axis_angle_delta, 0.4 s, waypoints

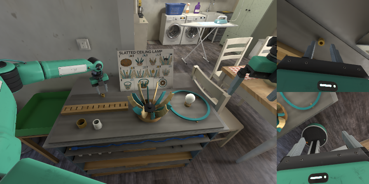R 499 -279 338, 0 0 -100, 0 -100 0, 110. L 655 412 64, 0 0 -100, 69 -72 0, 44. Base. Head 14 42. Camera 136 21 601, 72 18 -67, 24 -97 0

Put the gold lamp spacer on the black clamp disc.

right position: 0.0 0.0 0.0; rotation: 0.90 0.43 0.00 0.1
left position: -0.6 0.2 -3.3
base: 0.0 0.0 0.0
